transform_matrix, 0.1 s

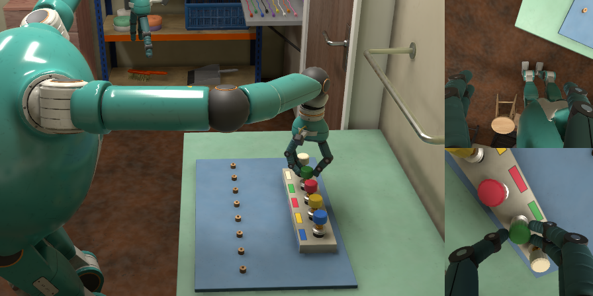R 627 -238 95, 0 -1 -100, -70 72 0, 28, tips 0 -23 145, 12 22 146, -12 23 146. L 323 207 313, 0 0 -100, 0 -100 0, 126, tips 0 75 145, 12 -74 147, -12 -74 147. Base. Camera -6 -1393 880, 29 82 -49, 94 -33 0
right matrix: -0.718 -0.696 0.000 0.627 -0.696 0.718 -0.006 -0.238 0.004 -0.004 -1.000 0.095; gripper: 0.028; thumb: 0.000 -0.023 0.145; index: 0.012 0.022 0.146; middle: -0.012 0.023 0.146
left matrix: 1.000 0.000 0.000 0.323 0.000 -1.000 0.000 0.207 0.000 0.000 -1.000 0.313; gripper: 0.126; thumb: 0.000 0.075 0.145; index: 0.012 -0.074 0.147; middle: -0.012 -0.074 0.147
base: 0.000 0.000 0.000

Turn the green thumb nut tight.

right matrix: -0.720 -0.694 0.000 0.626 -0.694 0.720 -0.007 -0.239 0.005 -0.005 -1.000 0.095; gripper: 0.031; index: 0.012 0.024 0.146; middle: -0.012 0.024 0.146
